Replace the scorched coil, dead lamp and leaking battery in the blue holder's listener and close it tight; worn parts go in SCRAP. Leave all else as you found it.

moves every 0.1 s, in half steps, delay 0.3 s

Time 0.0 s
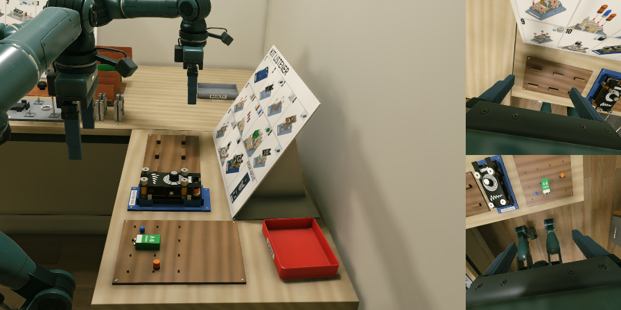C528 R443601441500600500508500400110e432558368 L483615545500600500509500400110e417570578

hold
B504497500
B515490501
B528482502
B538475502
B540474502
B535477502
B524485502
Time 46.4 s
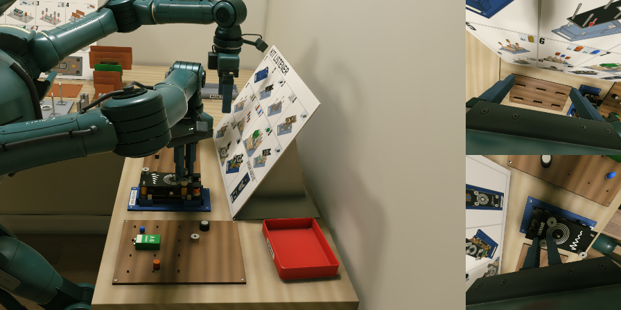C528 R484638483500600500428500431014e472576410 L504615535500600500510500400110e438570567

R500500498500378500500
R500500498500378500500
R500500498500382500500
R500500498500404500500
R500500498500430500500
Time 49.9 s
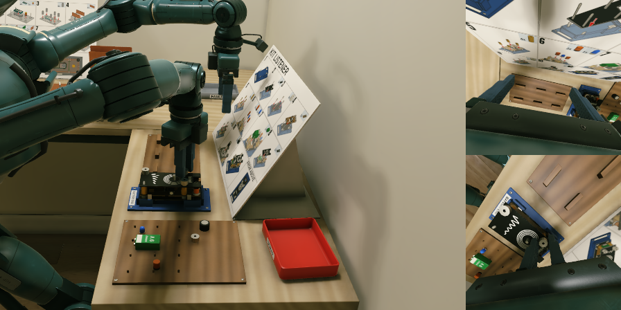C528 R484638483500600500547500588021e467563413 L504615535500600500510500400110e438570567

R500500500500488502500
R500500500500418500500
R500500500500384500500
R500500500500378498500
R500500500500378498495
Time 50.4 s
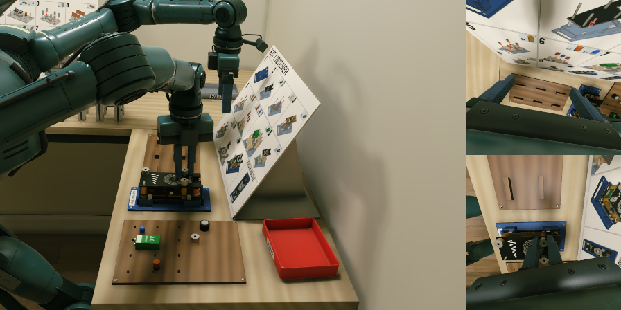C528 R484638483500600500596500528016e465558415 L504615535500600500510500400110e438570567

R500500500500378500500
R500500500500380500500
R500500500500380500500
R500500500502378500500
R500500500502378500500e506516494
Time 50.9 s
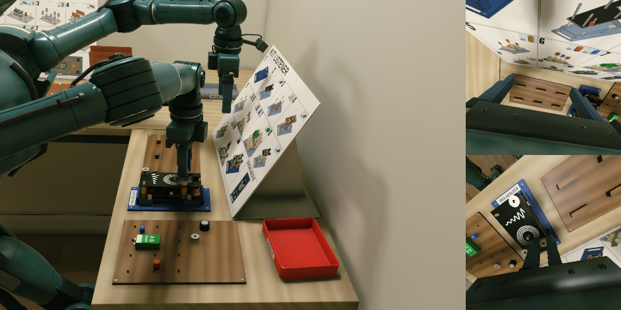C528 R484638483500600500512500599014e469565412 L504615535500600500510500400110e438570567

R500500500500378500500
R500500500500378500500
R500500500500378500500
R500500500500380500500
R500500500500380500500
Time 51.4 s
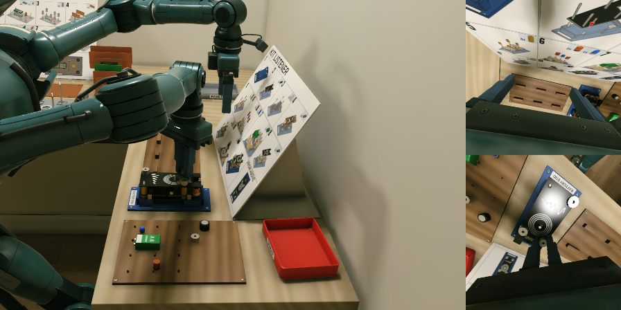C528 R484638483500600500416500555014e471571410 L504615535500600500510500400110e438570567

R500500500500378500500
R500500500502378500500
R500500498502378500500
R500500498500378500500e502508500
R500500498500378500500
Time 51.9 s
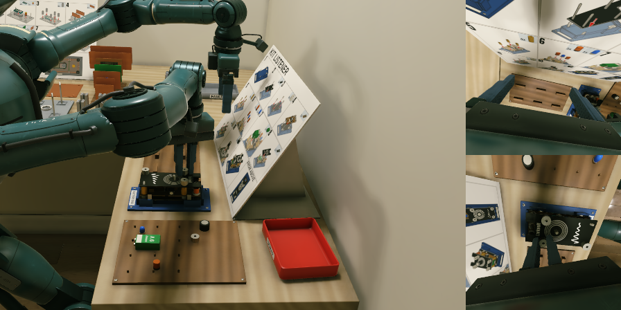C528 R484638483500600499414499449014e472576410 L504615535500600500510500400110e438570567

R500500498500378498500
R500500498500378498500
R500500498500378500500
R500500498500384500500
R500500498500404500500
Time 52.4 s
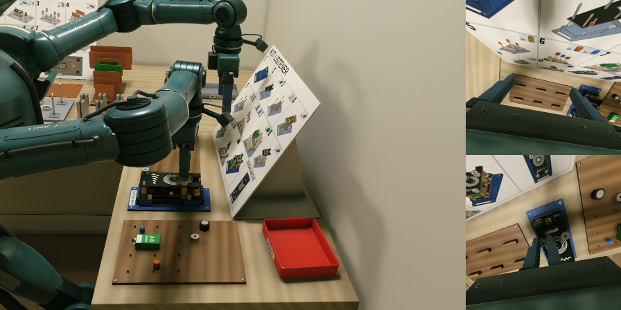C528 R484638483500600500497500400014e473579409 L504615535500600500510500400110e438570567

R500500498500436500510
R500500498498510500507
R500500500500582500500e498486502
R500500500500616500500
R498500500500620500500
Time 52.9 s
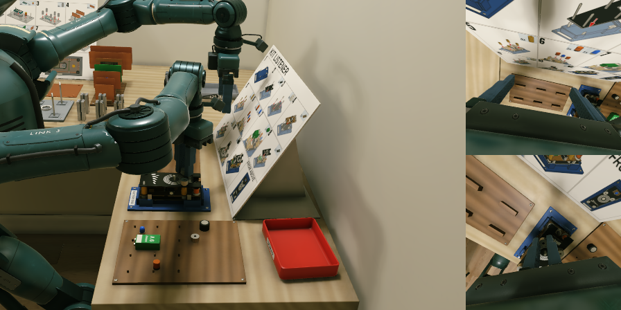C528 R484638483500600500582500442014e473582409 L504615535500600500510500400110e438570567

R498500500500622500500
R500500502500622500500
R500500500500622502500
R500500500500622502500
R500500500500622500500
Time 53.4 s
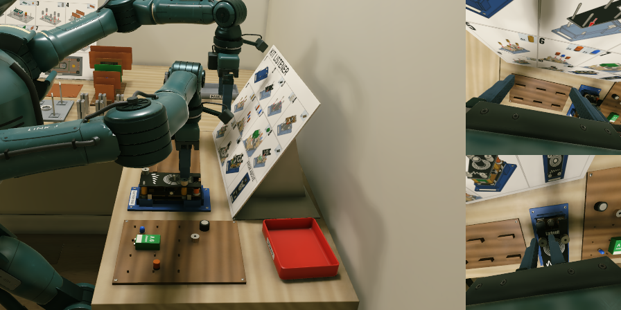C528 R484638483500600500506500400021e473579409 L504615535500600500510500400110e438570567

R500500500500622500500e496480502
R500500500500620500500
R500498500500622500500
R500500500500622500500
R500500500500622500500
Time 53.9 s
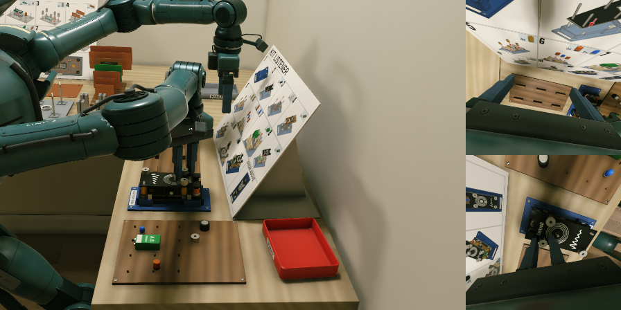C528 R484638483499600500413499451021e472576410 L504615535500600500510500400110e438570567

R500500502500622500500
R500500500500620500500
R500500500500620500500e492476504
R500500500500622502500
R500498500500622500500
